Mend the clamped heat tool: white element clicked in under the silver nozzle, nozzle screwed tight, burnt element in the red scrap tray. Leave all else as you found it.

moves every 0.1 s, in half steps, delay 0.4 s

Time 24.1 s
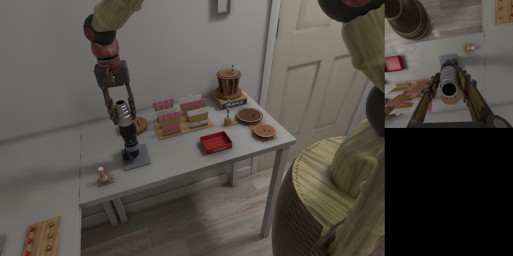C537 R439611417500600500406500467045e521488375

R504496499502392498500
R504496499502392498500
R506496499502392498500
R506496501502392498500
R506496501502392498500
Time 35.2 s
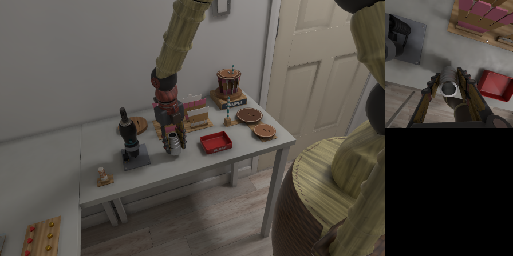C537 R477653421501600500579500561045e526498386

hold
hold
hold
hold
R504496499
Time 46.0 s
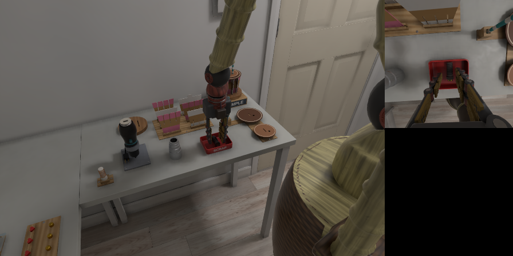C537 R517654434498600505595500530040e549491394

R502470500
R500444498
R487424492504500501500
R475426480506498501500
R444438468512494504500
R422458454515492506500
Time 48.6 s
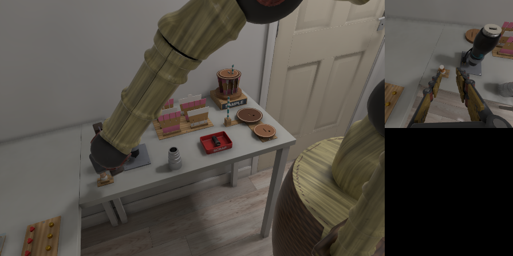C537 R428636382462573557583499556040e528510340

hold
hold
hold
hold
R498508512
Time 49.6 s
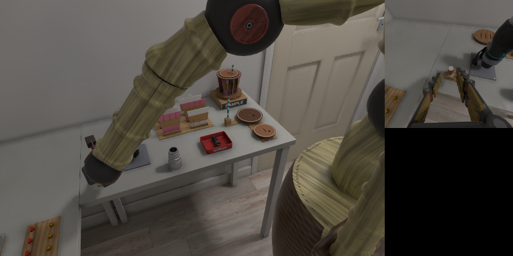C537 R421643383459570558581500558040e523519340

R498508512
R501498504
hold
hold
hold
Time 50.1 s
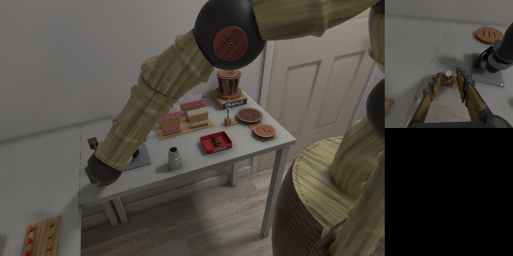C537 R418652391459570558582500558040e519526344

hold
hold
R504496499
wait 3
R502496498500500500460
hold
hold
R504494501
Re500516498
hold
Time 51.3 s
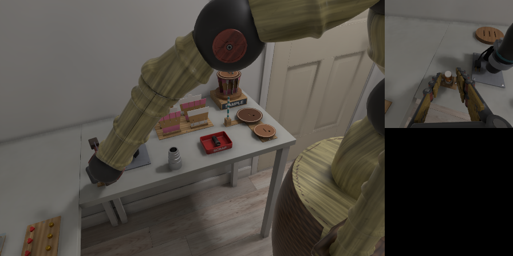C537 R418652391459570558581500558040e519526344

hold
hold
hold
hold
R504490501
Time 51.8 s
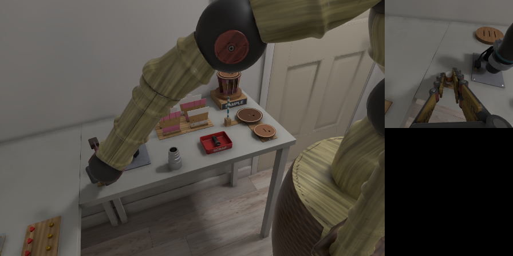C537 R418652391459570558581500558019e519527344

R504476501
R504458501
R504444499
R506426503
R511408508e524448501
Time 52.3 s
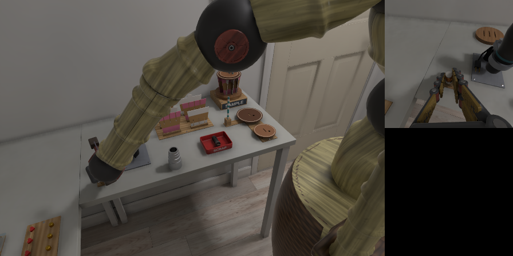C537 R418650391459570558581500558018e520525344

R519396519
R530394529
R537396538
R541398540
R544402545
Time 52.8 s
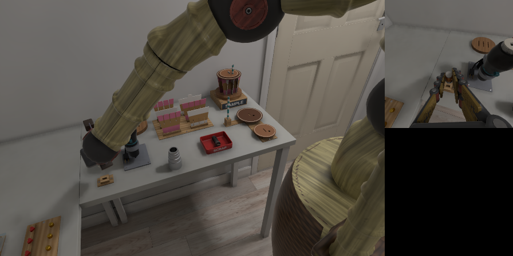C537 R420631393458570558581500558018e527511344

R551410552
R555422556
R555438556
R548464547
R537496536
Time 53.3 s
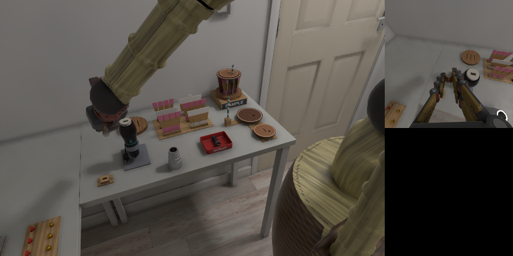C537 R430606404458570558581500558018e541493347

R523520522
R511536508
R504530501
R504514499
hold
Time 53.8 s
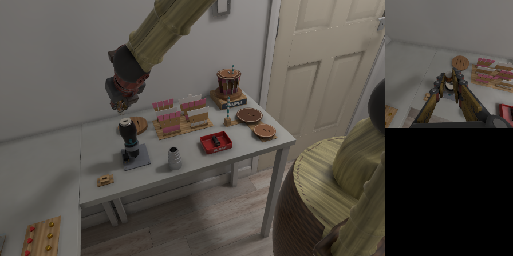C537 R440599415459570558581500558018e549486350

hold
hold
R502500498
R503502496
R505506497
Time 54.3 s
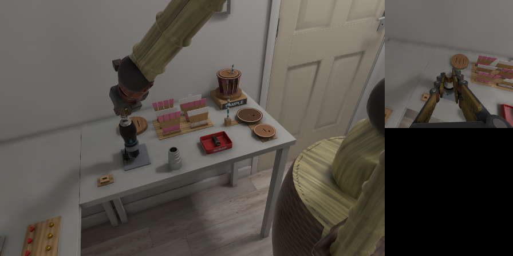C537 R440604416459570558581500558018e548490351

R504504499
R504504499
R502502498
hold
hold
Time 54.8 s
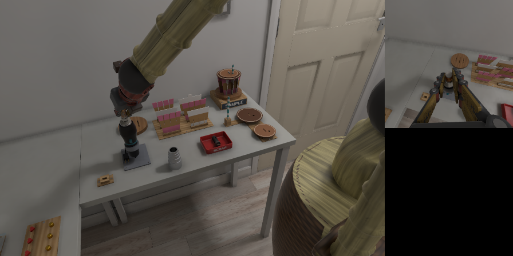C537 R440606415459570558581500558018e548491351

R504496499
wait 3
R502502500
R502508500
R502510502
R502516502
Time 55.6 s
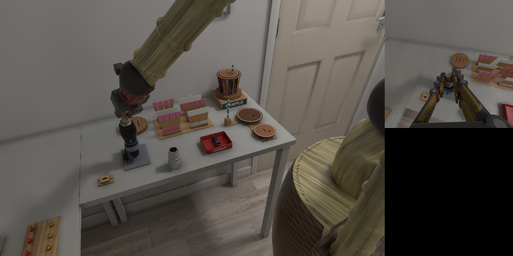C537 R440607415459570558581500558018e547492351

R501518504
R501522504
hold
hold
R502508500
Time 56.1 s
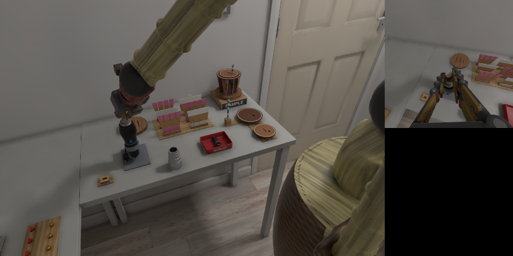C537 R440608415458570558582500558018e546493351

R504498499
R505494497
R505492497
hold
hold
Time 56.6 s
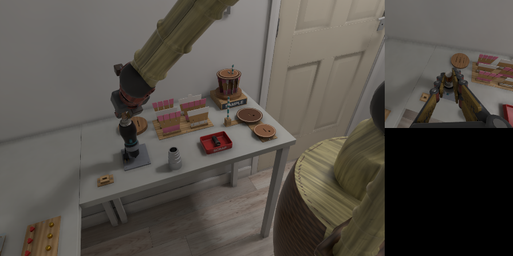C537 R440608415459570558582500558018e547493351

R504492499500500500526
hold
hold
hold
hold
hold
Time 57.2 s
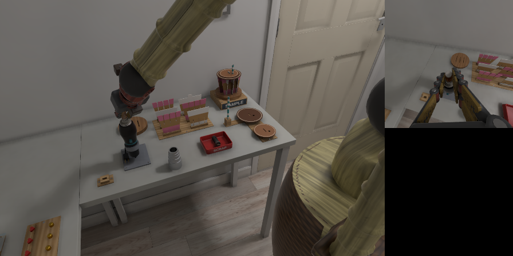C537 R440608415459570558582500558018e547492351

hold
R504496499
R509484493
R515466482
R522448471
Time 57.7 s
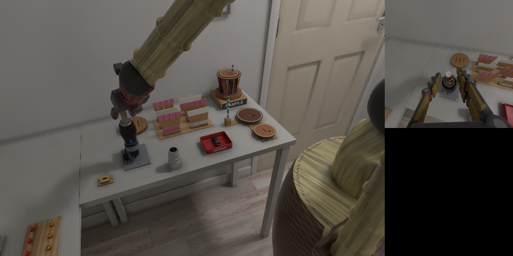C537 R440607415459570558582500558044e547492351

R531438464498500500500
R537450469492500497527
R537474481487498492500
R540506492479496489500
R545526498472494486500
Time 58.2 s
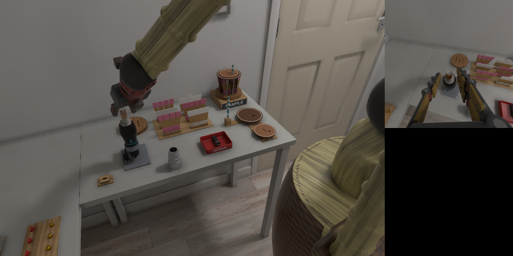C537 R444598410458570558581500558044e554485347

R552534501468492481500
R554534504467494479500
R556536502469494477500e467474546
R556538502469494477500
R557536500471494476500
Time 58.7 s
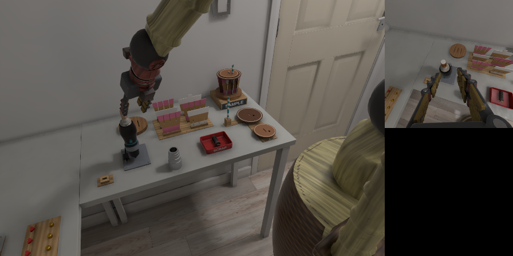C537 R455600407464584541579503561053e554472351

R557536500471494474500
R553542500473496474500
R550552501475496474500
R544568500481496477500
R532582501488496482500
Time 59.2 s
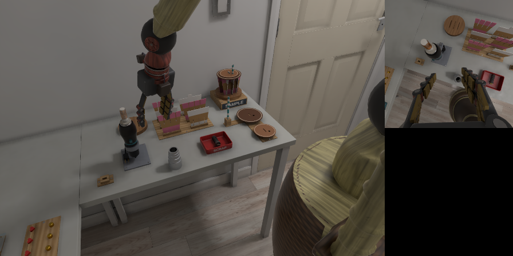C537 R467608408480596518577504564071e549468359

R520582499494498489500
R510564499
R506538499
R504512499
hold
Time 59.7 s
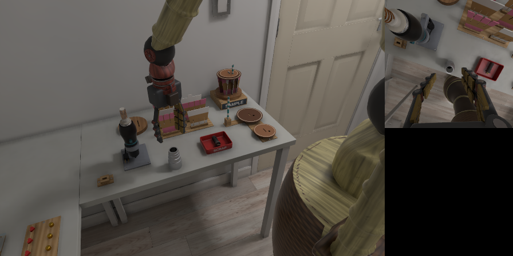C537 R477626408499600500575500567071e539476370

hold
hold
R502516500
R502538500
R502554500
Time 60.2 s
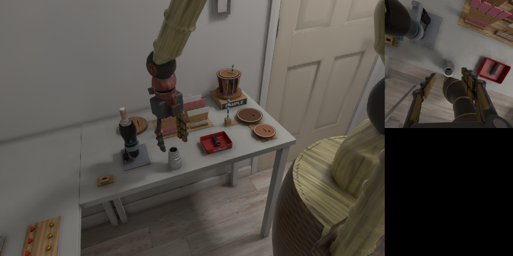C537 R478634408500600500575500566071e535482374

R500560500
R502562498
R500558498
R502548498
R502538500
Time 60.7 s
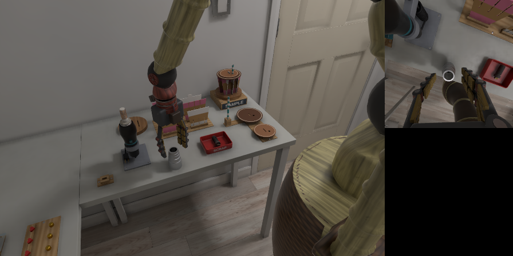C537 R478643408500600500575500566071e531487376

R502518500
hold
R502494500
hold
hold
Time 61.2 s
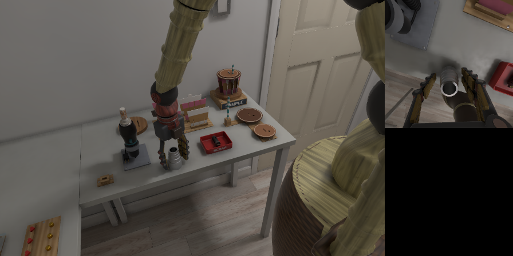C537 R477657408500600500575500566071e525497380

hold
R504496503500500500465
hold
hold
hold
hold
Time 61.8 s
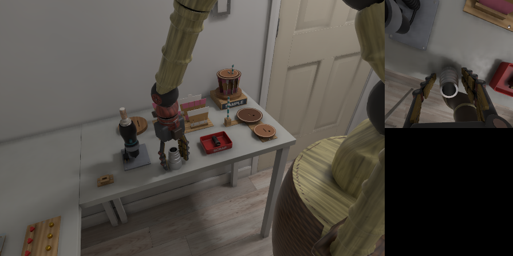C537 R477657409500600500575500566071e525497380

hold
hold
hold
hold
hold
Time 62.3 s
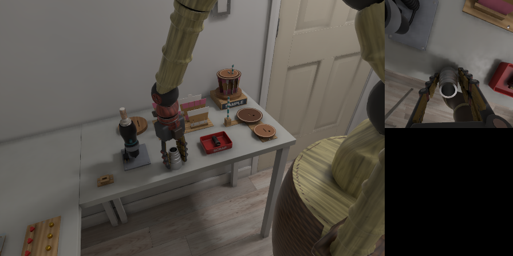C537 R478657409500600500575500566048e525497380

R502494498
R502474498
R502446498
R502416500
R504400501
R502392500
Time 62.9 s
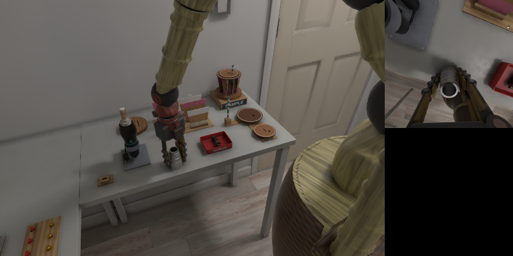C537 R478656409500600500575500566045e526496380

R496390501
R488390502
R477390505500498498500
R465394507
R456400510498496500500
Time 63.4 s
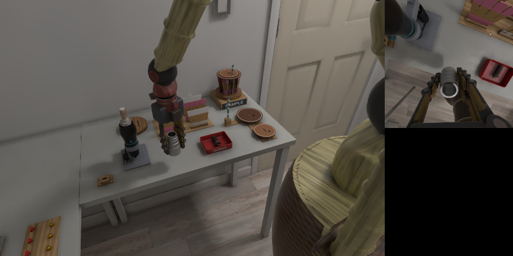C537 R478636409499600500575500566045e534483374

R448404513498496500500
R441408516500496500500
R431416516500496500500
R425428515500496500500
R419440517500496500500
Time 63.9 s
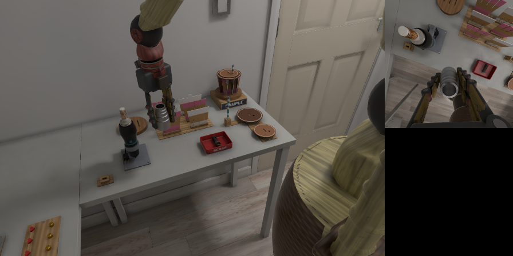C537 R470609410500600500574500568045e541473368

R419456517500496502500
R431480514500496502500
R450504511502496502500
R473524506
R492530503
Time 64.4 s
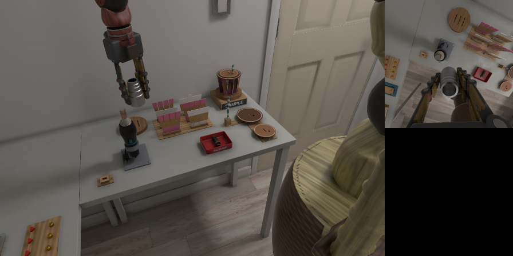C537 R449588414501600500571499571045e532475370

R502522500500500502500
hold
hold
hold
R502518498
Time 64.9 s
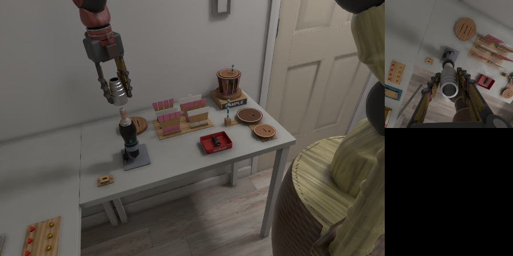C537 R439591416501600500569499572045e526481372

R502538498
R504554499
R502552498
R504546499
R504536499
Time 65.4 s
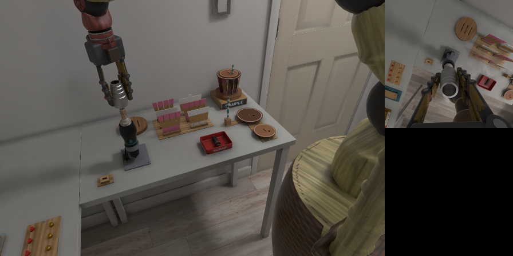C537 R439595416500600500569500572045e525483373

R504524499
R504516499
hold
hold
hold
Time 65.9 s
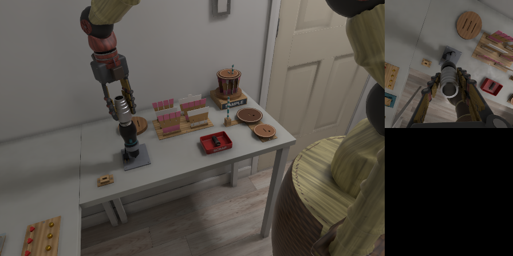C537 R439607417500600500569500572045e522487374

R504498501500544500500
R504498501500590500500
R504500499500612502500
R502500498502614502500
R502500498502614500500
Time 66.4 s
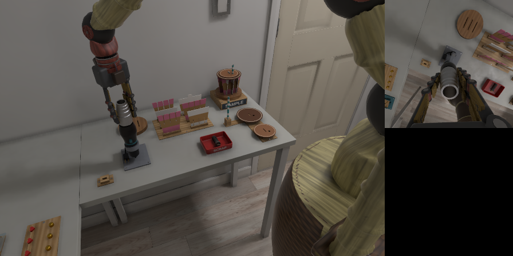C537 R439610416500600500569500572045e521488374

R502502498500614500500
R502502498500614502500
R502500498500612502500
R502500498502612502500
R500500498502614502500
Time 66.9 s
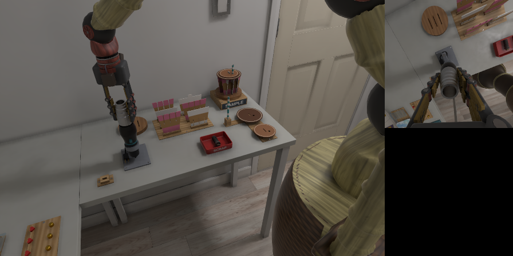C537 R439610416500600500598500478045e521489375

R500500500502614502500
R500500500502614502500
R500500500502614502500
R500500500502614502500
R500500502502614502500
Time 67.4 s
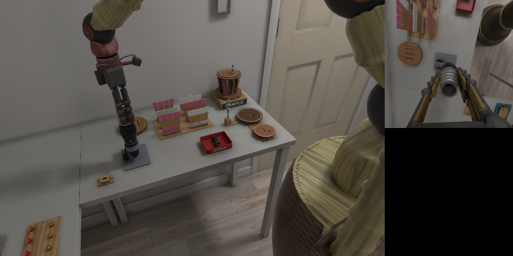C537 R439610416501600500532499405045e521489375

R500500502504614503500
R500500502504614503500
R500498502502614502500
R501498504502612502500
R501498504502612500500
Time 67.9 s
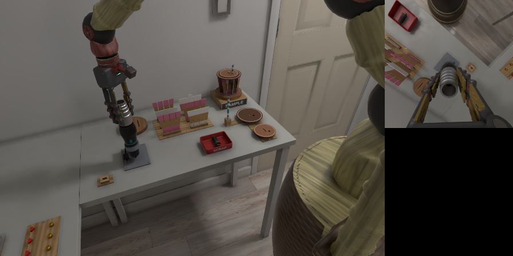C537 R439610416501600499435500424045e521489375

R501498504502614500500
R501498504502614502500
R503498505502614500500
R503498505502614500500
R504498503502614500500
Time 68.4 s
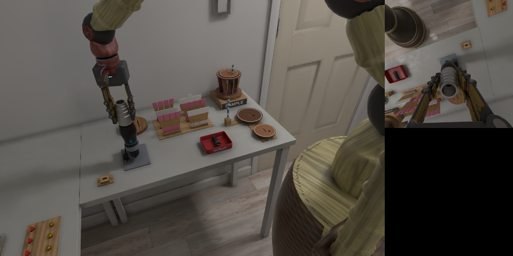C537 R439610416500600499401501515045e521489375

R506498503502614500500
R506498503502614500500
R506498503502606500513
R506498501502568500500
R506498501502528500500
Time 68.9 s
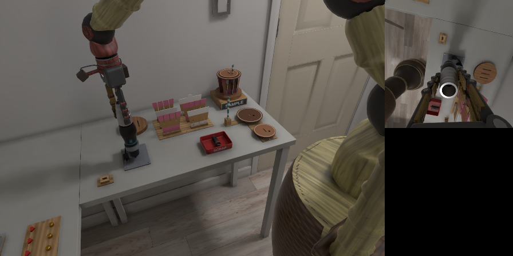C537 R438610416500600499462501592045e521489375

hold
hold
R502494498502500500500
hold
R502496498
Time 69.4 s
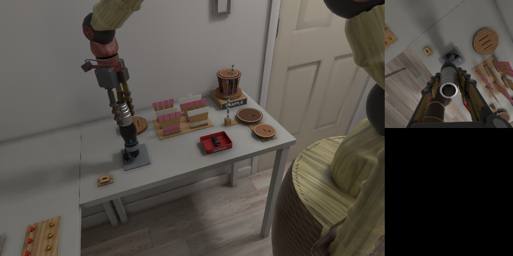C537 R439611416500600499523501597047e521489375

hold
hold
hold
R502496498500454500500
R502496498500408500500
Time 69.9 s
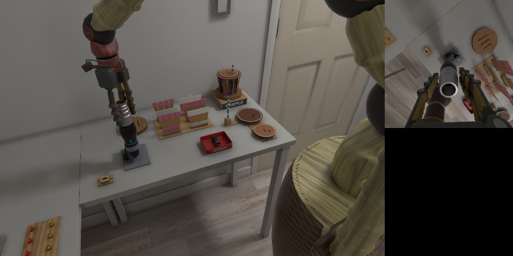C537 R439611416500600500523500597058e521488374

R502496498500386500500
R504496501500386498500
R504496501500386498500
R504496499500388500500
R504496499500388500500
R504496499500386500500
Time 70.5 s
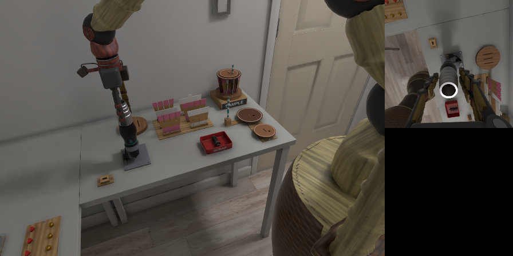C537 R439611416500600500461500592058e521489374

R502496500500386498500
R502496500500388498500
R502496498500388500500
R504496499500388500500
R504496501500386498500
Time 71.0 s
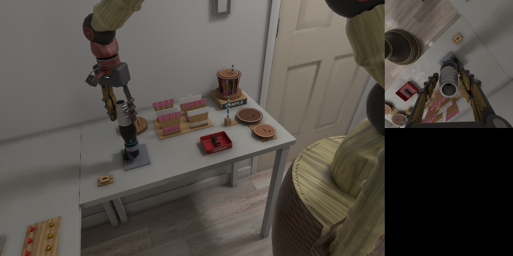C537 R439611416500600500401500514058e521488374

R504498501500386498500
R502498498500388500500
R502496498500388500500
R504494499500388498500
R504496499500386498500
